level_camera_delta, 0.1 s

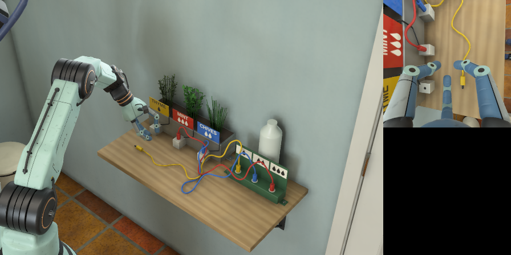R -154 1208 1517, 52 85 -13, -84 46 -30, 30, tips 0 -23 147, 20 12 147, -20 12 147. Base. Camera 1290, 0 62 79, 100 0 0

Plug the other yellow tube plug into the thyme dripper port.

R487506499505517522501i500500500m501500500 B500500500
